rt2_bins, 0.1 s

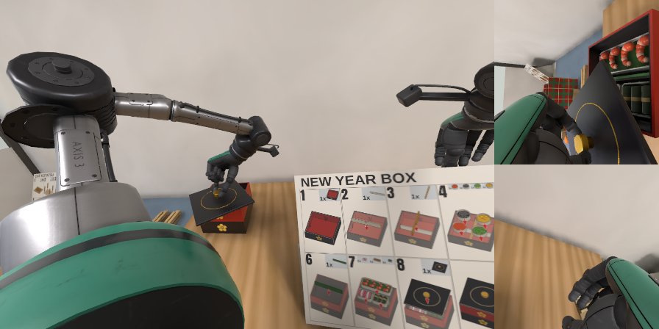R 657 135 238, 7 2 -100, 95 31 8, 18, tips 15 30 124, 20 63 125, 3 63 126, -13 63 122, -28 66 110. L 266 510 191, -59 -6 -81, 9 -100 1, 9, tips 15 -31 124, 15 -65 125, 6 -45 62, -10 -43 56, -22 -42 51. Base. Head 57 17. Camera 141 79 449, 45 80 -39, 83 -54 -16

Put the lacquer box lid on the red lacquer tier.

0 128 128 128 128 128 128 207 128 128 128 128 128 128 128 128 128 128 128 128 128 128 128 134 139 130 129 129 114 255 128 128 128 128 128 128 128 128 128 128 128 128 128 128 128 128 128 128 128 128
